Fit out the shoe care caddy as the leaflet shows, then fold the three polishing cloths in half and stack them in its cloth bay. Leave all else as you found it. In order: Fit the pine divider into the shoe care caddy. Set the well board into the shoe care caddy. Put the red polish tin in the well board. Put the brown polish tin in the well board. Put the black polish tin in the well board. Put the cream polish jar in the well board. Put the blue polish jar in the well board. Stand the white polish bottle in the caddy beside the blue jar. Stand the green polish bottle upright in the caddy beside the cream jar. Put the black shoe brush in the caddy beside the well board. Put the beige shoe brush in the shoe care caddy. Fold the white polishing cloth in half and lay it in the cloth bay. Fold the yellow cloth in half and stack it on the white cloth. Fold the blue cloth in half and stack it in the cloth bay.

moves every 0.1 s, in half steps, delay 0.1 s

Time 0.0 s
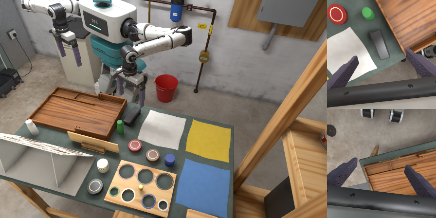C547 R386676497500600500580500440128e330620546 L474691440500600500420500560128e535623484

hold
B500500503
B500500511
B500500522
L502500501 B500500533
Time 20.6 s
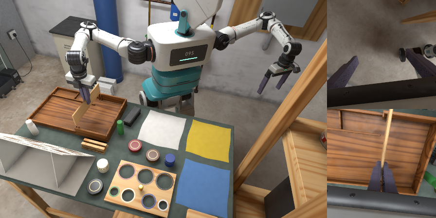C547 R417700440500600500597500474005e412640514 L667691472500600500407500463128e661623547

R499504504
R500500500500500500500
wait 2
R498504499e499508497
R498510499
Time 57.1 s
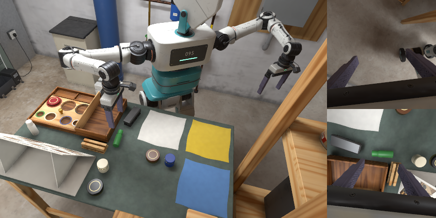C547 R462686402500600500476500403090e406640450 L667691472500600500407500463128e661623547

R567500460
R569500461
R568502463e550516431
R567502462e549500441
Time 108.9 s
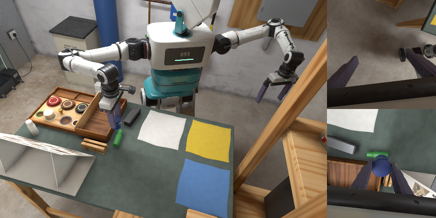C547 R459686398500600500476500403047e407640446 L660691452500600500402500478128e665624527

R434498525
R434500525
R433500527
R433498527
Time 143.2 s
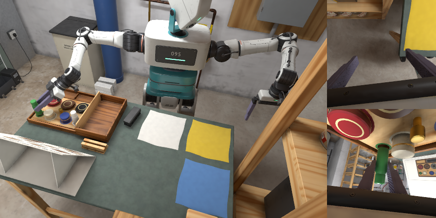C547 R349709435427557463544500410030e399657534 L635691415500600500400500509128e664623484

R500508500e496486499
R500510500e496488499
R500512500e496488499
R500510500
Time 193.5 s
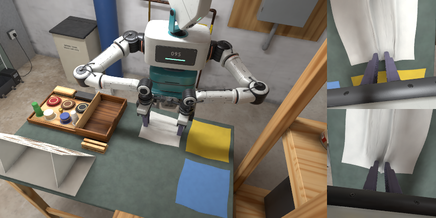C547 R494726429503600499473500404014e419661447 L539726416496600501527500596014e616650419

R499504502500500500497 L503504503501500498497
hold
R501504503503500499497 L504506501501500498497
hold
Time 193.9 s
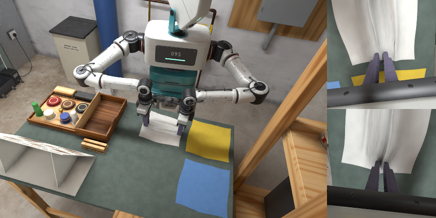C547 R494726429503600499473499404006e419662447 L539726416496600501527500596008e616650419

R499504504502500501497 L501504503502500501497
hold
L503504503501500498500
hold
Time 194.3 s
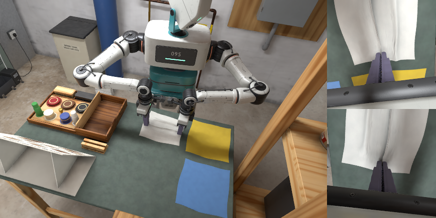C547 R494726429504600499473500404003e419662447 L539726416496600501527501596003e617651419

hold
R499504502502500501508
hold
hold
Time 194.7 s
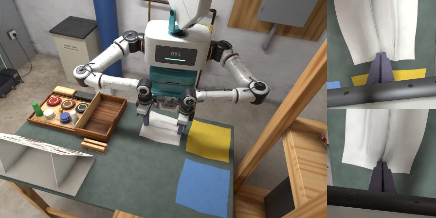C547 R494726429504600499473500404003e419662447 L539726416496600500527501596003e616650419

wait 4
R499500504499498502522
R499494504
R501494503500500500500
R504496506
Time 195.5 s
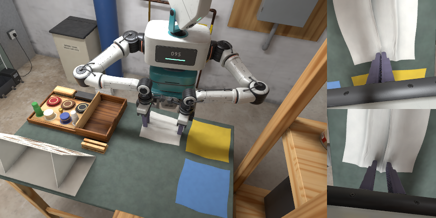C547 R494725429503600499473500404025e419661447 L539726416496600500527501596003e616650419

R503500510
R503500510
R502500507
hold
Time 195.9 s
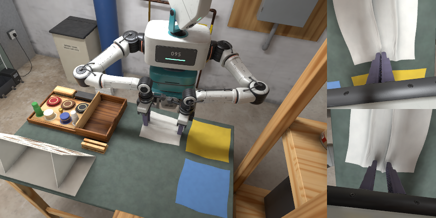C547 R494725431503600499473500404025e419661447 L539726416496600500527501596003e616650419

hold
hold
R500506500
R500510500
R500508500
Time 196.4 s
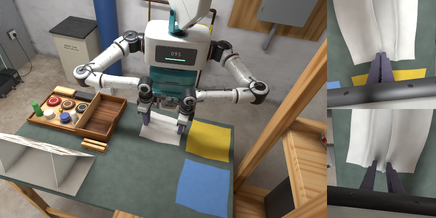C547 R495725432503600499473500404025e419662447 L539726416496600500527501596003e616650419

R500506500
hold
hold
R500506500500500500497
R500506500500500500508
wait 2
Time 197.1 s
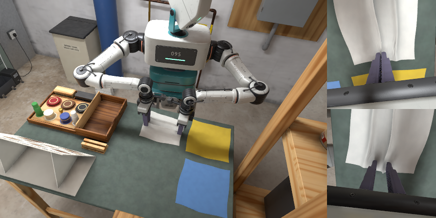C547 R495726431503600499473500404025e419662447 L539726416496600500527501596003e616650419

R500506500500500500497
hold
hold
R500506500500500500508
R500506500500500500497
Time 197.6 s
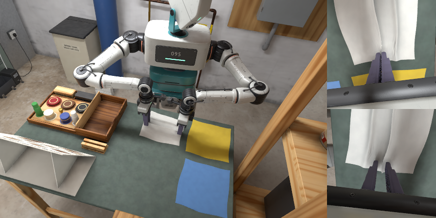C547 R495726431503600499473500404020e419662447 L539726416496600500527501596003e616650419

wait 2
R500506500500500500508
hold
R500506500500500500497
hold
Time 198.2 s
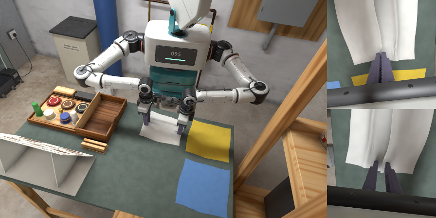C547 R495726432503600499473500404018e419662447 L539726416496600500527501596003e616650419

hold
R500506500500500500508
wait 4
R498506499500500500508
hold
hold
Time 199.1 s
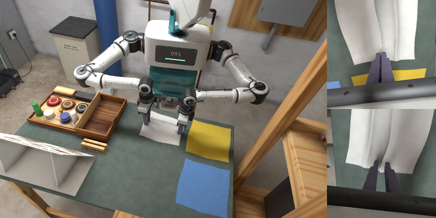C547 R495726432503600499473500404017e419662447 L539726416496600500527501596003e616650419

R498506499500500500508
hold
R500506500500500500508
hold
R500506500500500500508
hold
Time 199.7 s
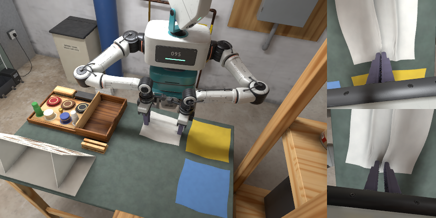C547 R495726432503600499473500404012e419662447 L539726416496600500527501596003e616650419

hold
R500506500500500500508
hold
R500506500500500500508
hold
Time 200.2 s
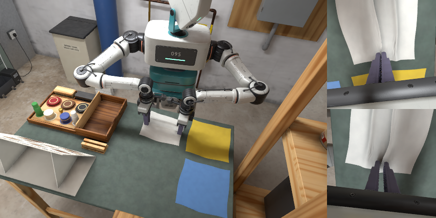C547 R495726431503600499473499404011e419662447 L539726416496600500527501596003e616650419

hold
hold
R499506502501500498508
hold
hold
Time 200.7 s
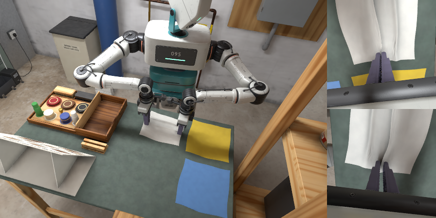C547 R495726431503600498473499404009e419662447 L539726416496600500527501596003e616650419

R499506502502500501500
hold
hold
R499506502500500500505 L501504503503500499497
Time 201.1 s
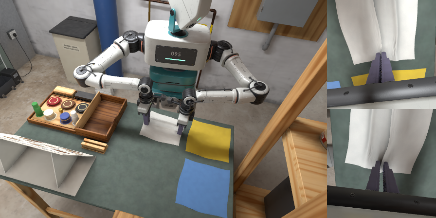C547 R495726431503600499473500404009e419662447 L539726416496600500527501596003e616650419

hold
hold
L501506503500500500505
R501506504502500501505
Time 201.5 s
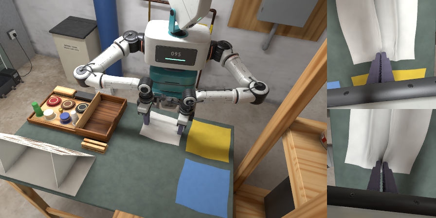C547 R495726431503600498473499404005e419662447 L539726416496600501527500596003e616650419

hold
R501506504503500499505
hold
hold
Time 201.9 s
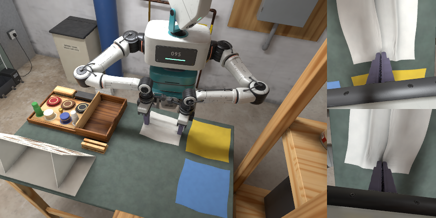C547 R495726431503600498473499404003e419662447 L539726416496600500527501596003e616650419

R501496504 L501494503
R501484504 L501484503
R501470498500502500500 L500470500500502500500
R501460498 L500460500
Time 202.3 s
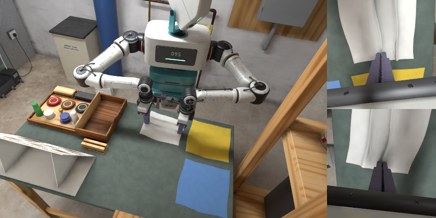C547 R495724431504600499473500404003e419661447 L539724416496600501527500596003e616650419

R501458498500502500500 L500456500500502500500
R501458498500504500500 L498456499501504498500
R501458498 L498458499
R499458497502502501500 L497458497500502500500
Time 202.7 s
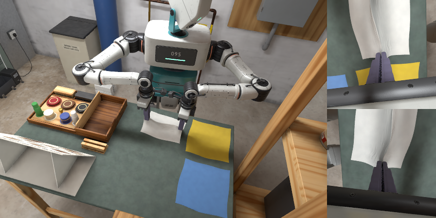C547 R495715431504600499471500404003e419657445 L539715416497600501529500596003e616645419

R498458499502504501500e505470493 L495458496500504500500
R498458499500506500500 L495460496500506500500
R497460501500506500500 L496458494500506500500
R497460501500506500500 L494458494502506501500
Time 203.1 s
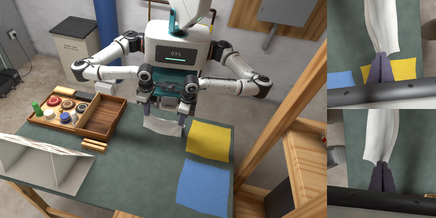C547 R495706431503600499468500405003e419651444 L538705416497600501532500595003e615641419

R496458501500504500500 L494458494500504500500
R496458501500504500500 L494460494500504500500
R496458501500506500500e500464500 L494460494500506500500e496490499
R497460501500506500500e499452502 L494460494500506500500e491474501
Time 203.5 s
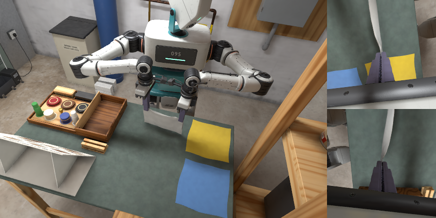C547 R494696431504600499464500407003e419647444 L537696414497600501535500593003e614636419

R498464499e499460504 L496464494500504500500
R497468501500504500500e502478501 L496468494500504500500
R497476501e502486501 L495476496
R498484499502502501500e503492499 L497484497
